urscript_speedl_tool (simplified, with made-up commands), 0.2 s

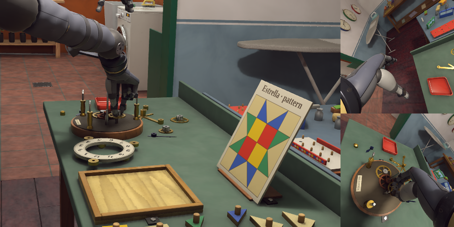R -128 365 1271, 0 100 0, 24 0 97, 9, tips 14 34 124, 25 58 126, 6 59 125, -10 40 63, -21 39 57. L -175 120 1621, 0 100 0, -83 0 -56, 96, tips 15 12 123, 21 -106 124, 4 -106 125, -13 -107 122, -28 -104 102. Base. Camera 1230, 1 28 96, 100 -5 0

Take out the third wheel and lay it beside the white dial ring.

right: speedl(in_tool([0.000, -0.002, -0.070, 0.00, 0.00, 0.00]), a=5)
right: rq_move(255)
right: set_thumb([0.000, 0.000, 0.000])
right: set_index([0.000, 0.000, 0.000])
right: set_middle([0.000, 0.000, 0.000])
right: set_ring([0.000, 0.000, -0.006])
right: set_little([-0.002, 0.000, -0.008])
left: speedl(in_tool([0.000, 0.000, 0.000, 0.00, 0.00, 0.00]), a=5)
left: rq_move(0)
left: set_thumb([0.000, 0.000, 0.000])
left: set_index([0.000, 0.000, 0.000])
left: set_middle([0.000, 0.000, 0.000])
left: set_ring([0.000, 0.000, 0.000])
left: set_little([0.000, 0.000, 0.000])
set_base([0.000, 0.000, 0.00])
